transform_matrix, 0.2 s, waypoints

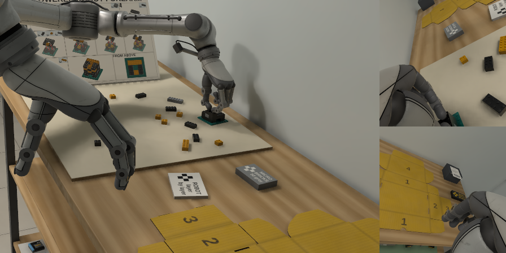R 490 -403 279, 0 0 -100, 100 0 0, 104, tips 9 -10 133, 25 112 135, 7 113 135, -11 113 131. L 704 440 42, -5 -3 -100, -65 76 1, 0, tips 18 -38 120, 20 -60 121, 7 -47 80, -11 -44 71. Base. Camera 619 -997 598, 2 92 -39, 100 2 8
right matrix: 0.000 1.000 0.000 0.490 1.000 0.000 0.001 -0.403 0.001 0.000 -1.000 0.279; gripper: 0.104; thumb: 0.009 -0.010 0.133; index: 0.025 0.112 0.135; middle: 0.007 0.113 0.135; ring: -0.011 0.113 0.131
left matrix: -0.759 -0.649 -0.049 0.704 -0.648 0.761 -0.030 0.440 0.057 0.008 -0.998 0.042; gripper: 0.000; thumb: 0.018 -0.038 0.120; index: 0.020 -0.060 0.121; middle: 0.007 -0.047 0.080; ring: -0.011 -0.044 0.071
base: 0.000 0.000 0.000

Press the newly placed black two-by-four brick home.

right matrix: 0.000 1.000 -0.001 0.492 1.000 0.000 -0.001 -0.401 -0.001 -0.001 -1.000 0.280
left matrix: -0.768 -0.640 0.012 0.703 -0.639 0.765 -0.079 0.442 0.042 -0.068 -0.997 0.025; thumb: 0.019 -0.050 0.118; index: 0.021 -0.051 0.118; middle: 0.007 -0.047 0.076; ring: -0.011 -0.044 0.068
base: 0.000 0.000 -0.001
